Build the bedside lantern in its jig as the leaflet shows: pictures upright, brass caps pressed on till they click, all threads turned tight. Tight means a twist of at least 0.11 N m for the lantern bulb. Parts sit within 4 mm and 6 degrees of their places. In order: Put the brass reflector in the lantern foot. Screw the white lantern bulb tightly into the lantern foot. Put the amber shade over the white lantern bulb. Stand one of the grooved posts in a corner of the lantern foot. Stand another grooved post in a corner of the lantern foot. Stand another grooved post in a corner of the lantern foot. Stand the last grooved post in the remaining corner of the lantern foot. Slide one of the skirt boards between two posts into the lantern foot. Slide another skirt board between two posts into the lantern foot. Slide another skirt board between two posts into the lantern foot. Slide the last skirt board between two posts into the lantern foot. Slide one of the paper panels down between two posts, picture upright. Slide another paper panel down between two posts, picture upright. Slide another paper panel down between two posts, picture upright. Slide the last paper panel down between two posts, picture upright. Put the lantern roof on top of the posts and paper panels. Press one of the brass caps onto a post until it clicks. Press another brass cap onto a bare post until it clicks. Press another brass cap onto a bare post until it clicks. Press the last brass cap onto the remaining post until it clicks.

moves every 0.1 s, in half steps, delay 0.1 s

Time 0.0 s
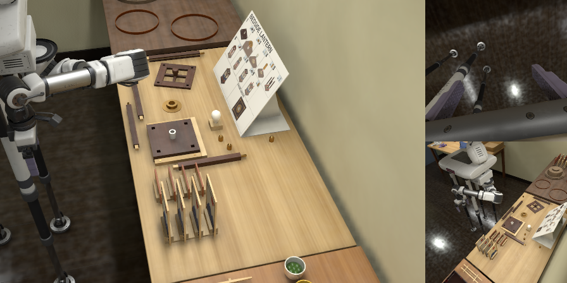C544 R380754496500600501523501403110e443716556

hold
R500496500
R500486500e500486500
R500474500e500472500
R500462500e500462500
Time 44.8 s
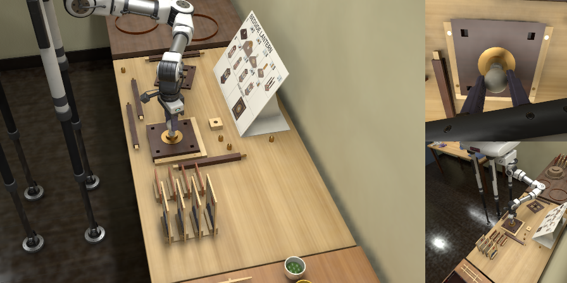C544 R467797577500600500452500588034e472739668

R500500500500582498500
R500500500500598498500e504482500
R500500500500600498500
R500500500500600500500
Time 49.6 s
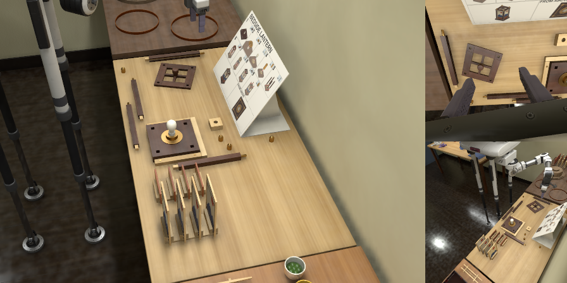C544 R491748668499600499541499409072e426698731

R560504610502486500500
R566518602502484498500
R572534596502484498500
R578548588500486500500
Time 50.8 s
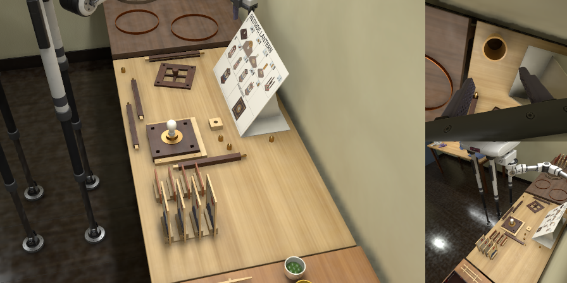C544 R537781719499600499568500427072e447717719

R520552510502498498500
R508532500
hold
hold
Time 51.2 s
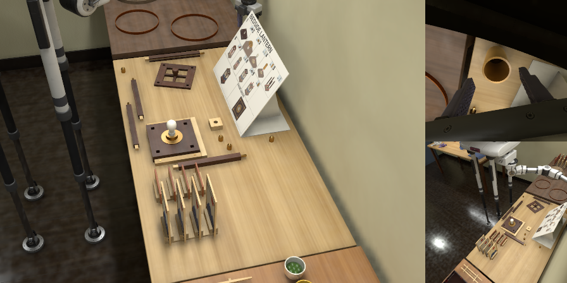C544 R539788720500600500568500427072e449721717

hold
R504516502
R506534502
R506542502
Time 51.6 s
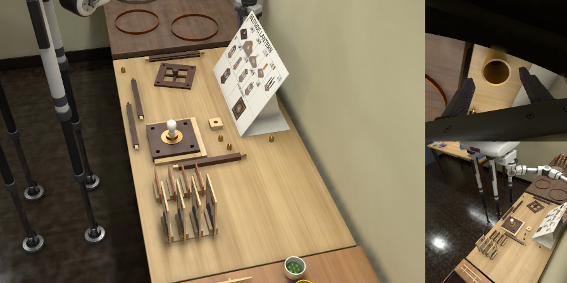C544 R540792720500600500568500427072e450723716

R504542502500498500500
R502538502
R500532500502500500471
R502518500
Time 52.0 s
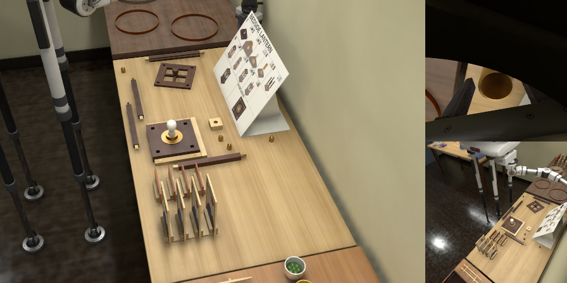C544 R540800721500600500569500428072e451727714

hold
R500500500
hold
hold
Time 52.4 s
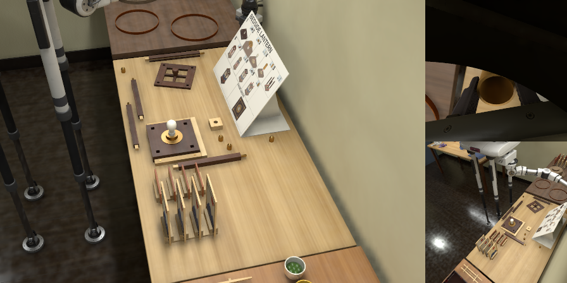C544 R541801721500600501569500427050e452727714

R498496500
R498472500
R494444494500502500500
R472424478500512500500
R448420462500522500500
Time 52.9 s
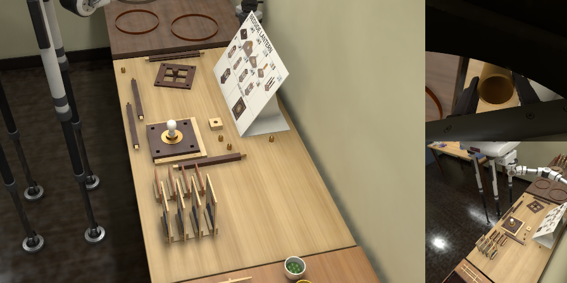C544 R540793719500600501568500426050e448722718

R432420452498526500500e438462554
R424420444498528502500e440468546
R422422442500530502500e444464538
R422422440500532502500
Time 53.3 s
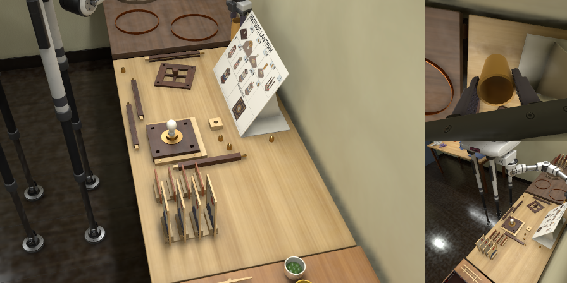C544 R525775709501600501552500414050e434713729

R422426436500532502500
R424430432500532502500
R424442422498532502500
R426454414498534502500
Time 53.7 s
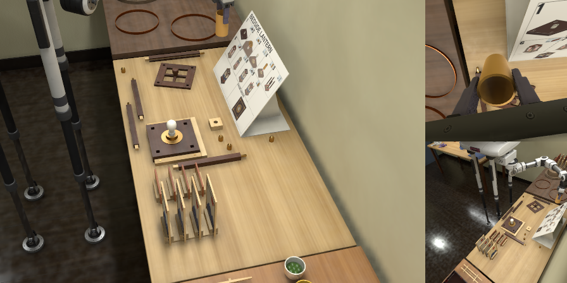C544 R509760695501600501530501405050e425706733

R430468404500534502500
R436478398500532502500
R442490390498532502500
R446500386498532502500
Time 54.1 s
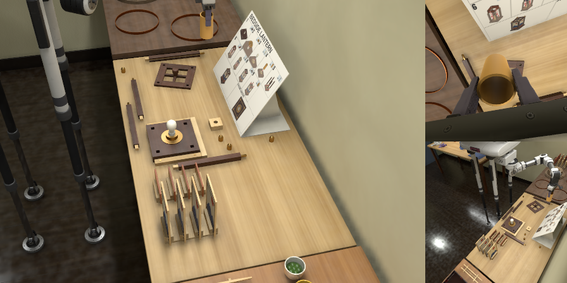C544 R494753674501600501507501400050e426702732

R452506384498532500500
R458508384500530500500
R462510382500530500500
R466514380498530502500
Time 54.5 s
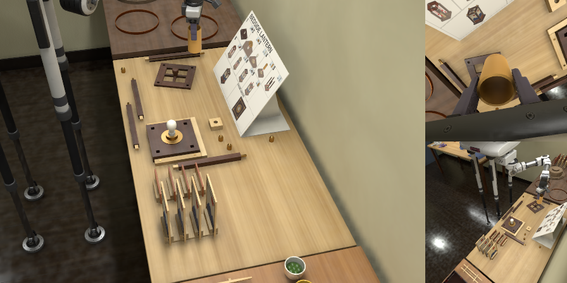C544 R484755649501600501484501401050e439701724

R470516380498532502500
R472516382498532500500
R472516382500530500500
R472514382500530500500
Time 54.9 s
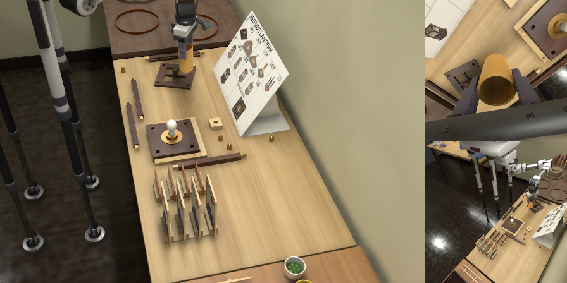C544 R478758624500600500461500408050e456701708

R474514380498530500500
R474516380498530500500
R474516382498530500500
R474518386498530500500
